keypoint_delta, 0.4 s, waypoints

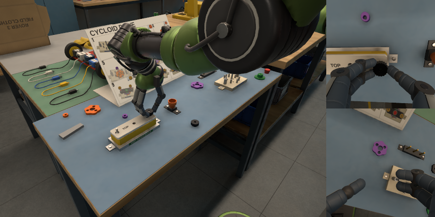R 234 317 768, -30 88 36, 36 -25 90, 49, tips 0 -34 131, 12 33 132, -12 33 132. L -46 385 554, -5 100 -3, 79 6 61, 18, tips 0 19 145, 12 -16 146, -12 -16 146. Base. Camera 449, 0 56 83, 100 0 0

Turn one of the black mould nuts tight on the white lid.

R500500500498501495501499504t500500500i500501500m500501500 L500500493493499478512501544t500488496i500509497m500509496 B500500500
